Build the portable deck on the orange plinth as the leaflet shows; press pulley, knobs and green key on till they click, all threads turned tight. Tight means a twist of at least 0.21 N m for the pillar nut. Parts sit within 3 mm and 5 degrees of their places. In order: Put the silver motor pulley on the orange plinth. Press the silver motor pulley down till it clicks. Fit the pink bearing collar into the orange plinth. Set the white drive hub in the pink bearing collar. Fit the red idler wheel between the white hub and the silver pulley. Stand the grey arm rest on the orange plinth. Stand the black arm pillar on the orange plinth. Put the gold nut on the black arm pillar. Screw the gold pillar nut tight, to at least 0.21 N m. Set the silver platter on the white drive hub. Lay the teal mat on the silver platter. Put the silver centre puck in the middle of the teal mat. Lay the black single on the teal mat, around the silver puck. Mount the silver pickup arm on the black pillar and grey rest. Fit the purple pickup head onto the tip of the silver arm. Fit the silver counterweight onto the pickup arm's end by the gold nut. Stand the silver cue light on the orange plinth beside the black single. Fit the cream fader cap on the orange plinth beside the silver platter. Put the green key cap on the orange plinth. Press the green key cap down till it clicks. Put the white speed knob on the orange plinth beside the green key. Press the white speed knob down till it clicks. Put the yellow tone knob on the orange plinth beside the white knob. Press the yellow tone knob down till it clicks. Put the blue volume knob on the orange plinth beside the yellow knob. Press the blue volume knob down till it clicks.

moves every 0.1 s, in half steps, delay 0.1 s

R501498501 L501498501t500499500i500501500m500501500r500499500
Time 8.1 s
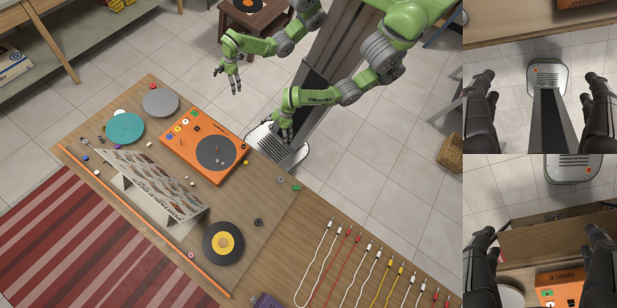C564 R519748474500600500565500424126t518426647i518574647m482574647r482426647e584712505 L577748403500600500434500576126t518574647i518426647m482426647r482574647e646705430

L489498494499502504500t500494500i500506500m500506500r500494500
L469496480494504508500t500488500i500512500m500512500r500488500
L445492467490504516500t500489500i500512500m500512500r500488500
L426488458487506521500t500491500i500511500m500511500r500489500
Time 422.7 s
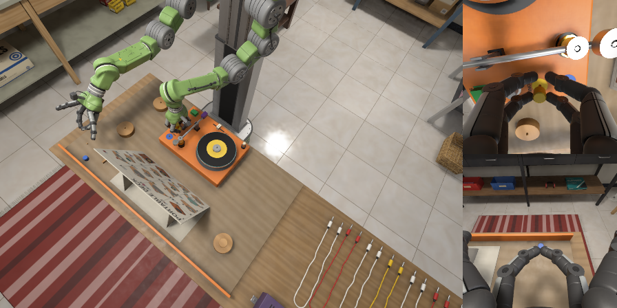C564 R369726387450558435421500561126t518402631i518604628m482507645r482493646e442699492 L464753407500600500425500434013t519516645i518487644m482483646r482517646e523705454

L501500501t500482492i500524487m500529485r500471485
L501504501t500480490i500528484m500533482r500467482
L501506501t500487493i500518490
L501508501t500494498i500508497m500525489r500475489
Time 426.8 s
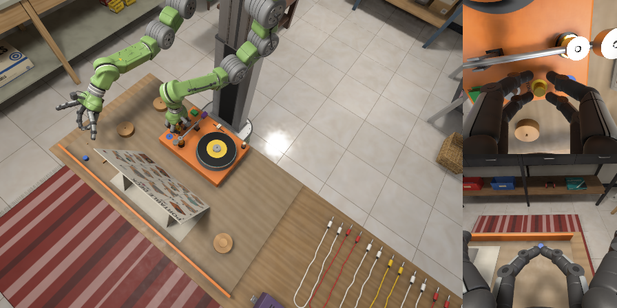C564 R369726387450558435421500561126t518402631i518604628m482507645r482493646e442699492 L464754407500600500425500434016t519515647i518484647m482483647r482516647e523705454

Lt500495500i500506500m500505500r500495500
Lt500495500i500506500m500505500r500495500
Lt500495500i500506500m500505500r500495500
Lt500495500i500506500m500505500r500495500
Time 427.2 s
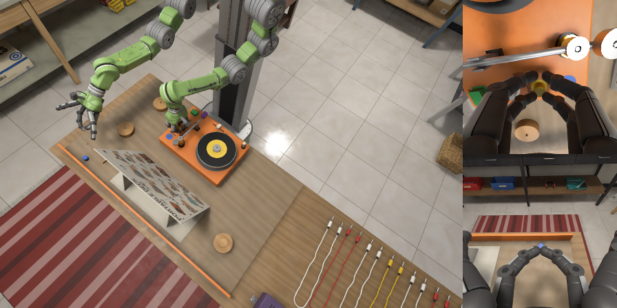C564 R369726387450558435421500561126t518402631i518604628m482507645r482493646e442699492 L464754406500600500425500434003t519509647i518491647m482489647r482511647e523705454

Lt500496500m500506500r500495500
Lt500497499i500505498m500504498r500496498
L501502501t500495498i500508496m500506497r500494497
L500508503m500506497
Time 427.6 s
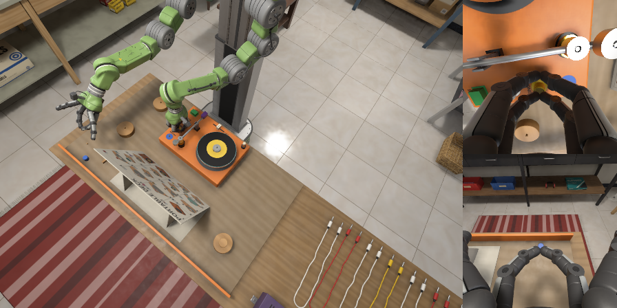C564 R369726387450558435421500561126t518402631i518604628m482507645r482493646e442699492 L464754406500600500425500434000t519506647i518493647m482493647r482507647e523705454

L500514503
L500514503i500507497
L503520503
L501522501m500505499r500495499
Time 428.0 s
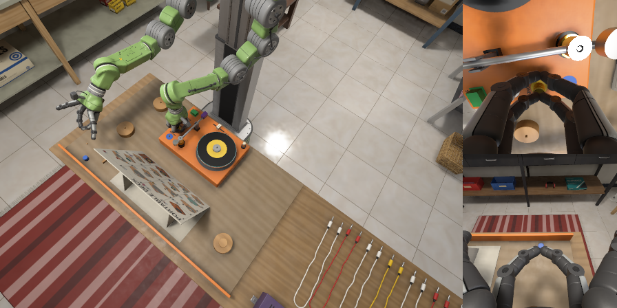C564 R370725387450558435421500561126t518402631i518604628m482507645r482493646e442699492 L463755407500600500425500434000t519506647i518494647m482494645r482506645e523706454

L501522501t500496498
L503524503i500506497m500505499r500496499
L503518503
L503508503m500505499
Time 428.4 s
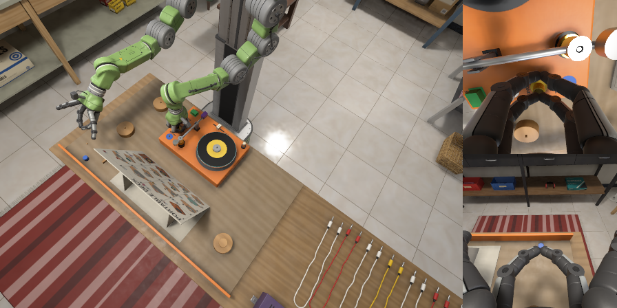C564 R370725387450558435421500561126t518402631i518604628m482507645r482493646e442699491 L463755406499600500425499434000t519506647i518494647m482493645r482506645e523706453

R500500500 L503498503t500497498
L501488504
L501484504i500506498m500504499
Li500505498
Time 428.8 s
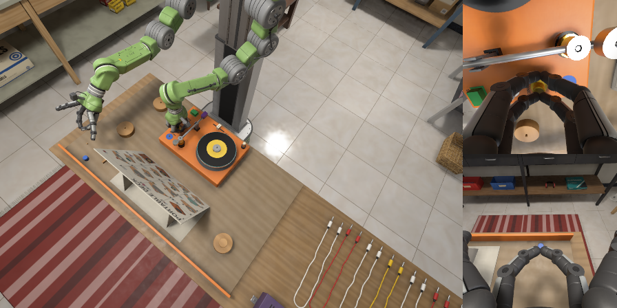C564 R369726386450558435421500561126t518402631i518604628m482507645r482493646e442699492 L463754407500600500425500434000t519506646i518494647m482494646r482506646e523705453

hold
hold
Lt500497499r500496499
R496496493 L501490499
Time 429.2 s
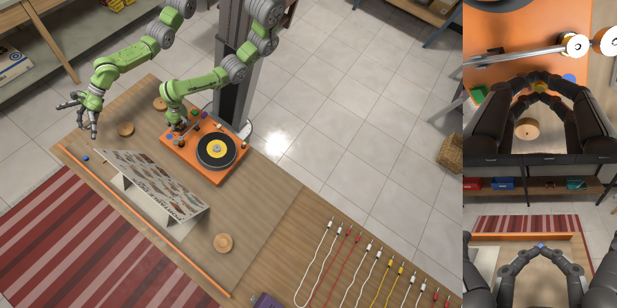C564 R370725387450558435421500561126t518402631i518604628m482507645r482493646e442699492 L463753407500600500425500434000t519506646i518494647m482493646r482506646e523705454

R487488482500502500500 L504472496499500501500
R476478470499504501500 L514458486494500503500r500496498
R472474463500504500500 L527452467492500503500t500497498
R469472460500504500500 L541450448489500503500
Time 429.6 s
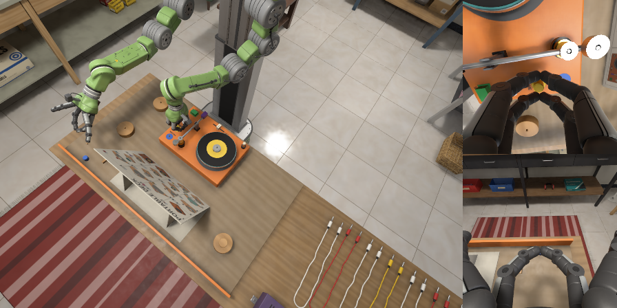C564 R366723382449557436422500562126t518402631i518604628m482507645r482493646e440697488 L465747405499600497425498434000t519507646i518494647m482493646r482506646e524703454

R469472460500504500500 L549450431486500506500
R473476465500504500500 L558450422483500506500t500498499i500504498
R479478470500504500500 L562450418483500506500
R486484480 L562448418483500506500
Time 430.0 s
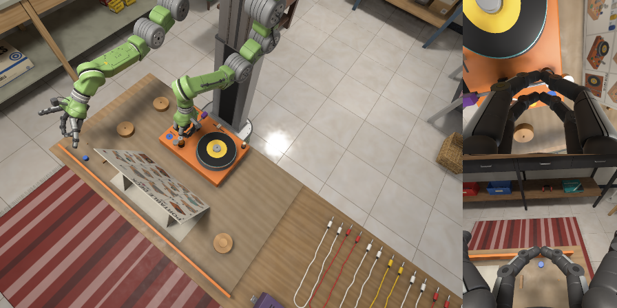C564 R359718374447558438424500565126t518402631i518604628m482507645r482493646e435688479 L475737390495599487425488435000t519507646i518494647m482493646r482506646e527701452

R493490493 L562450418482500504500
L559448418482500504500r500497498
L559448418482500504500
L559450421483500506500
